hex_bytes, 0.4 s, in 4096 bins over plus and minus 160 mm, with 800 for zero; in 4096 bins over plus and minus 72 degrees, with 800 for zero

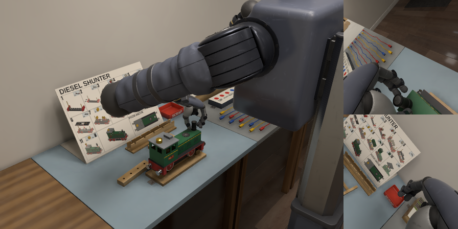R 183 442 1260, 0 100 0, -93 0 37, 78, tips 15 0 124, 24 93 126, 7 93 126, -10 40 66, -21 39 59. L 87 637 1085, 2 100 1, -90 2 -43, 27, tips 16 -27 124, 24 -68 126, 7 -68 126, -10 -41 62, -21 -39 56. Base. Camera 774, 0 48 88, 100 0 0

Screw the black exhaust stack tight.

8008008008008008003018008008008008008008008008008008008008008008007E88118057FB7E94D4B928008008008008008008008008008027FE80C7F980281B800800800
